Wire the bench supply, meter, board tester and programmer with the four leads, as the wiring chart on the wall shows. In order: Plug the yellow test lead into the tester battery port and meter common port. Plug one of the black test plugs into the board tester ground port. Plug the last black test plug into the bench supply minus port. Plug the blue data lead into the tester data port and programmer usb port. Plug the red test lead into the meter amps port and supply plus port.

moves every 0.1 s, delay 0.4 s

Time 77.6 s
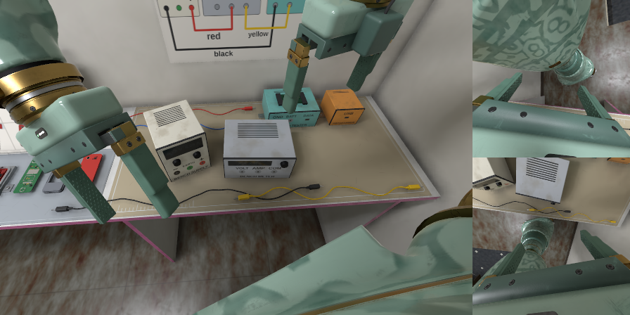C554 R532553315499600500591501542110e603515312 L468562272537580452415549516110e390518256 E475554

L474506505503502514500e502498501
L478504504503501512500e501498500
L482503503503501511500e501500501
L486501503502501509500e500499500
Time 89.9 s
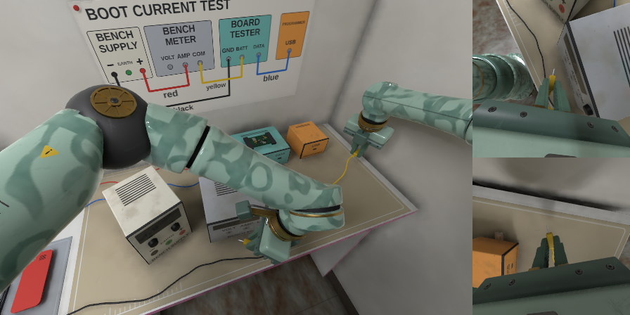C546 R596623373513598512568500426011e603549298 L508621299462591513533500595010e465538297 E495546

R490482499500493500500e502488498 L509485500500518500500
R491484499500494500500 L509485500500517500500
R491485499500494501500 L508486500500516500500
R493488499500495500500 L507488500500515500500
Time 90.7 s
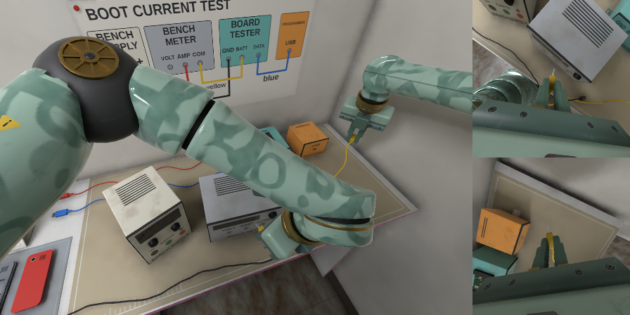C546 R587607372510598515583500443011e605541296 L515609300473591531576500565010e467526294 E495546

R499498500 L500498500500501500500
hold
L500500499
hold
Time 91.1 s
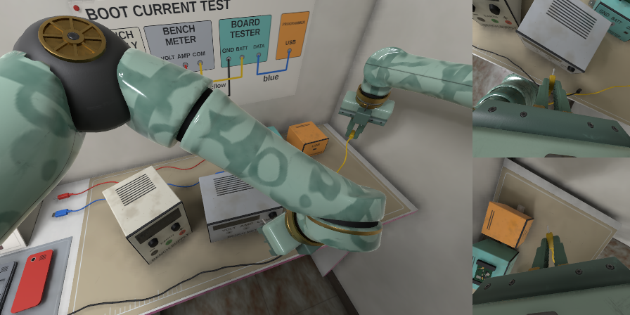C546 R584603372509598515586500448011e605539296 L517606300479591535585500552010e466523294 E495546

hold
hold
R499509501500499500500 L501506500500504500500
R499519502 L502513500500507500500
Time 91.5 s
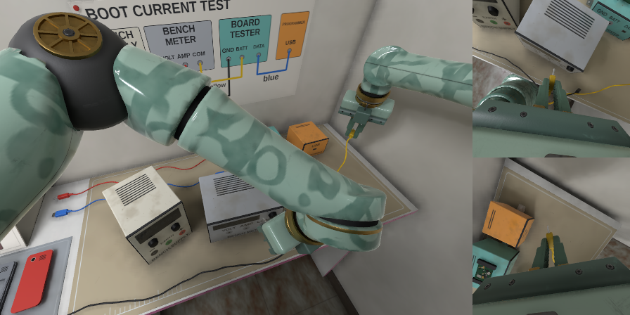C546 R584603372509598515586500448011e605539296 L518605300479591535586500552010e467523294 E495546

R499524503500499500500 L503517500500508500500
R500524503500499500500 L503518501500508500500
R500525503500499500500 L503518501500509500500e502514502
R499525503500499500500 L503517500500509500500e498519504
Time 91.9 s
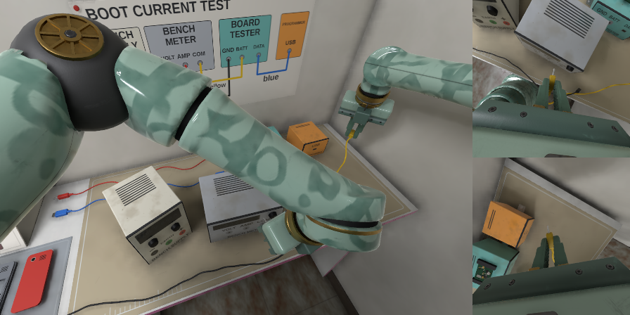C546 R584605372509598515586500449011e605540297 L518606300479591535587500550010e467523294 E495546

R499525503500499500500 L503517500500509500500e497520504
R499524503500499500500 L503516501500508500500e497516503
R500521502 L503514500500507500500
R500516502501499500500 L502511500501506500500
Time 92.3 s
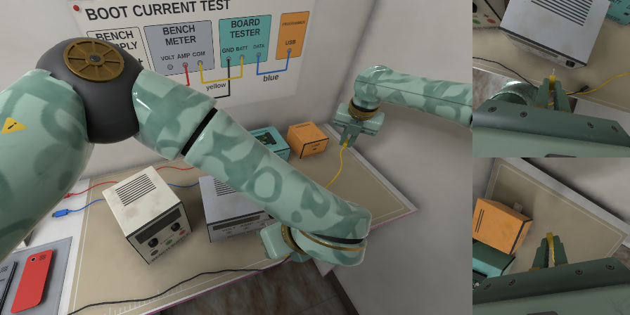C546 R584617374509598515587500450011e601547299 L519615300484591538593501537010e468530295 E495546

R499509501 L501506500
R499503500
hold
hold
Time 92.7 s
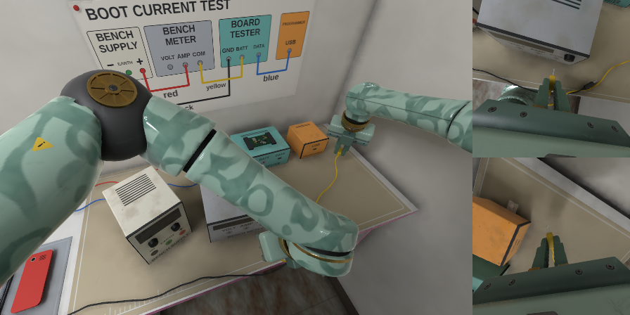C546 R584626375509599515587500451011e599551300 L520621301488591539596501528010e467535296 E495546

hold
L498509503
L497517508500500499500
L497516510
L497509510
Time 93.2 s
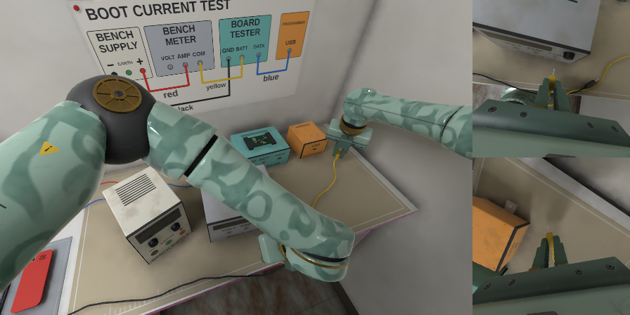C546 R584628376508598516588500452011e598553300 L521623301489591540597501525010e468536296 E495546

L498504506
hold
hold
hold
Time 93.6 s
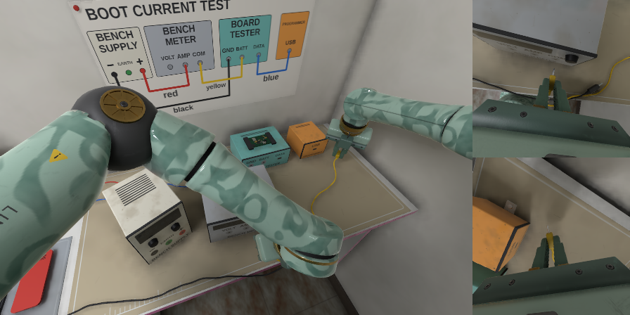C546 R584628376508598516588500452011e598553300 L520628304490591540597500525010e467539296 E495546

hold
hold
hold
L500499499
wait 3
L499502502
L499504505
L498503505
L498501505
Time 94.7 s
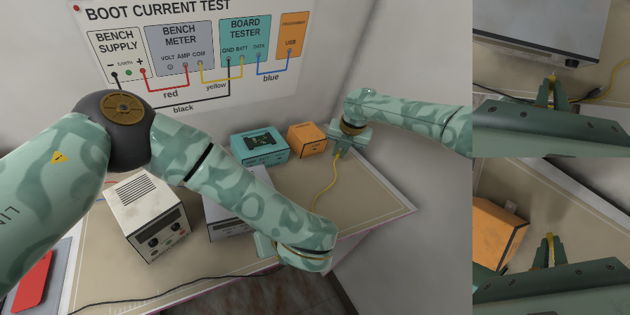C546 R584628376508598516588500452011e598553300 L519629305490591540597500525010e466540296 E495546

L498500505
L498499506
L498499506
L498499506
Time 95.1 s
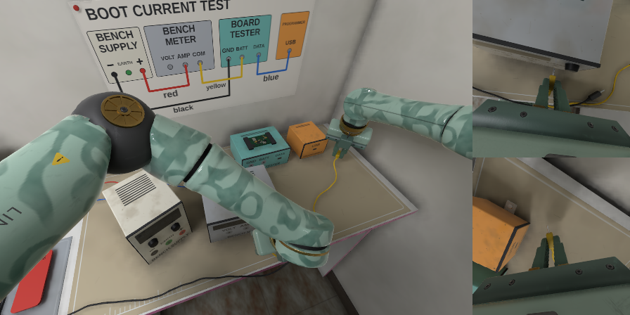C546 R584628376508598516588500452011e598553300 L519630307490591540597500525010e466541296 E495546

L499499505
hold
hold
hold
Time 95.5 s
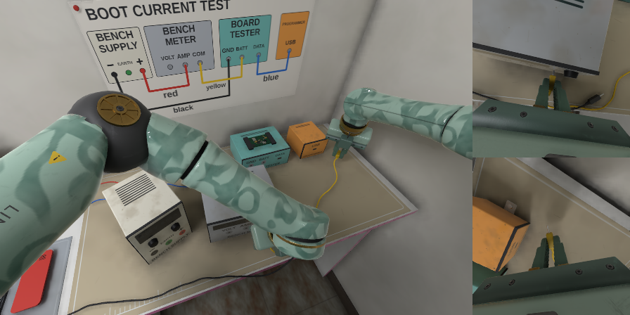C546 R584628376508598516588500452011e598553300 L518630310490591539597500525010e464541297 E495546

R490494498500496500500
R479488496499491500500
R469482494499487500500
R463480492500484500500
R460478491500483500500e498486503
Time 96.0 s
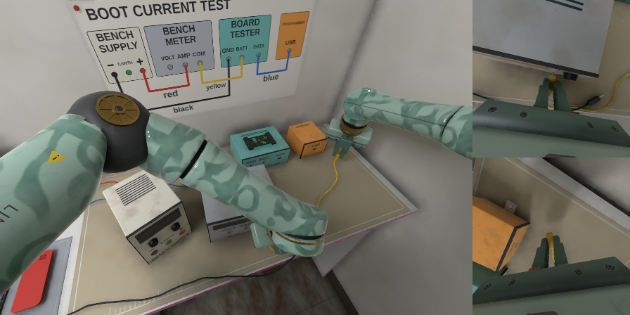C546 R584628376508598516588500452011e598553300 L518630310490591539597500525010e464541297 E495546

R459480491499483501500e495487504
R459485489499483501500e493491505
R459491487499482500500
R459497485500482500500
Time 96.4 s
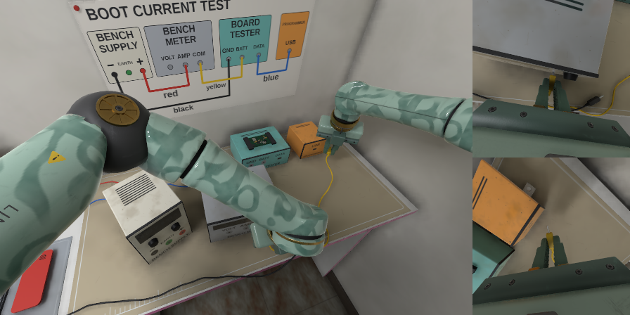C546 R570620373505598517596500471011e598547301 L518630310490591539597500525010e464541297 E495546

R459503483500483501500
R460507482500483501500
R461507483500484500500
R465507484500486500500
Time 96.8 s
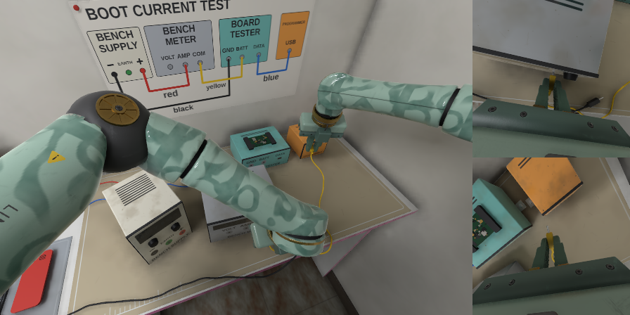C546 R554615368501599517600500493011e596545302 L518630310490591539597500525010e464541297 E495546

R471506487500488500500
R478504490500490500500
R484503492500493501500
R492502495
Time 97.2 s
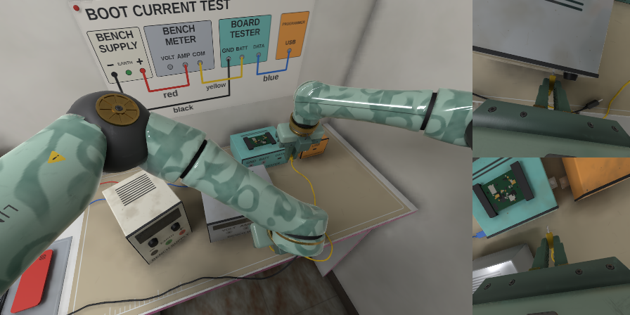C546 R535617360497598517598500521011e590547305 L518630310490591539597500525010e464541297 E495546

R497500498499499500500
hold
hold
R500500500
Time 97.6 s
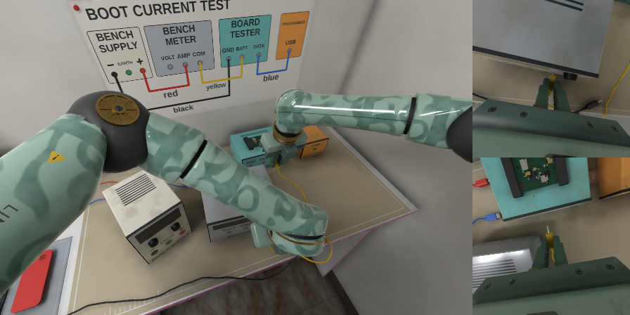C546 R527619357494598517595500533011e588548306 L518630310490591539597500525010e464541297 E495546

R500502500
R500510500501500500500
R499518501
R498522503
